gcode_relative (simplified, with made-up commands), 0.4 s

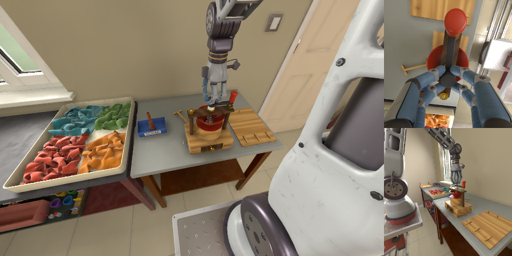R 730 -2 271, 0 0 -100, -99 -17 0, 8, tips 19 -12 146, 18 12 146, -18 12 146, -18 -13 146. Camera 304 174 583, 67 -14 -73, -21 -98 0

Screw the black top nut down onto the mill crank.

G91 G1 X0.0 Y0.0 Z0.0 A0.0 B-0.1 C8.8 S11.8
M100 (thumb) 0.4 -4.3 0.7
M100 (index) 0.0 4.5 0.9
M100 (middle) 0.0 4.3 0.9
M100 (ring) 0.0 -5.1 0.8
